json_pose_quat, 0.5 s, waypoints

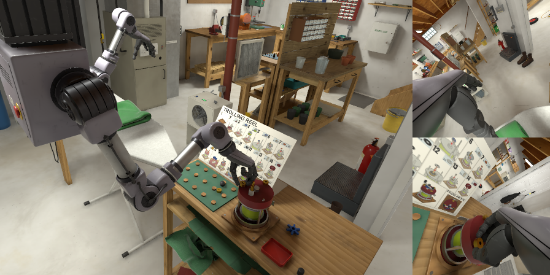R 479 -419 161, -15 -30 -94, 83 -55 4, 21, tips 15 29 124, 22 64 125, 5 64 124, -12 41 58, -27 39 53. L 593 425 416, 0 0 -100, -100 0 0, 96, tips 15 12 123, 26 -105 124, 5 -106 125, -16 -106 122, -40 -102 103. Base. Camera -188 -869 805, 61 61 -51, 73 -68 7
{"right": {"position": [0.479, -0.419, 0.161], "rotation": [0.098, 0.870, 0.464, -0.136], "gripper": 0.021, "thumb": [0.015, 0.029, 0.124], "index": [0.022, 0.064, 0.125], "middle": [0.005, 0.064, 0.124], "ring": [-0.012, 0.041, 0.058], "little": [-0.027, 0.039, 0.053]}, "left": {"position": [0.593, 0.425, 0.416], "rotation": [0.000, 0.707, -0.707, 0.000], "gripper": 0.096, "thumb": [0.015, 0.012, 0.123], "index": [0.026, -0.105, 0.124], "middle": [0.005, -0.106, 0.125], "ring": [-0.016, -0.106, 0.122], "little": [-0.040, -0.102, 0.103]}, "base": [0.000, 0.000, 0.000]}

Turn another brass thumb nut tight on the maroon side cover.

{"right": {"position": [0.476, -0.420, 0.161], "rotation": [0.159, 0.484, 0.858, -0.059], "gripper": 0.022, "thumb": [0.015, 0.028, 0.124], "index": [0.022, 0.066, 0.125], "middle": [0.005, 0.065, 0.125], "ring": [-0.012, 0.040, 0.062], "little": [-0.027, 0.038, 0.056]}, "left": {"position": [0.593, 0.424, 0.415]}}
